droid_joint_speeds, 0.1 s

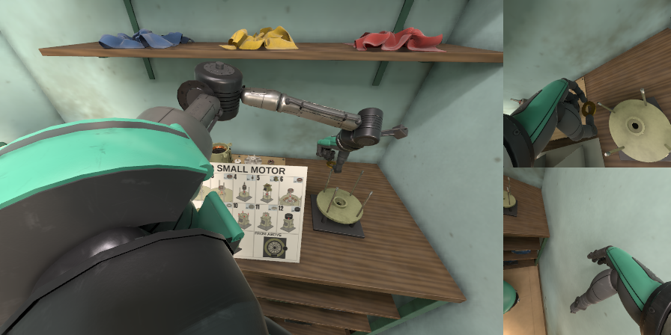R joints 116 105 -61 127 -72 101 -161, 259 -376 482, 0 0 -100, 99 14 0, 96, tips 15 -12 123, 21 106 124, 4 106 125, -13 107 122, -28 104 102. L joints 102 54 -110 100 59 -90 110, 521 321 211, 1 2 -100, -49 -87 -2, 17, tips 17 -24 107, 18 -67 108, 6 -45 64, -10 -41 58, -21 -41 52. Torso joints 414. Base. Head 57 39. Camera 49 72 584, 42 65 -63, 84 -55 -1

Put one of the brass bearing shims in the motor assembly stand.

[0.01, 0.00, 0.01, 0.01, 0.01, 0.01, 0.01, 0.00, 0.000, 0.000, 0.000, 0.000, 0.000, 0.000, 0.000, 0.000, 0.000, 0.000, 0.000, 0.000, 0.000, 0.000, 0.000, -0.38, -0.45, -0.01, -0.28, -0.14, 0.01, 0.49, 0.98, 0.000, 0.000, 0.000, 0.000, 0.000, 0.000, 0.000, 0.000, 0.000, 0.000, 0.000, 0.000, 0.000, 0.000, 0.000, 0.000, 0.000, 0.000, 0.00, 0.00, 0.00]
